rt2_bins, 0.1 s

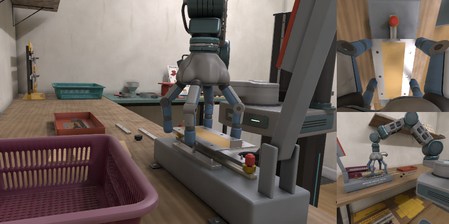R 497 213 106, 0 0 -100, -59 81 0, 124, tips 0 -70 157, 73 0 158, 0 73 158, -70 0 158. Camera 871 664 230, -54 -83 -15, -84 54 3

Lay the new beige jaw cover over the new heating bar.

0 128 129 126 128 128 128 81 128 128 128 128 127 128 128 128 128 128 128 128
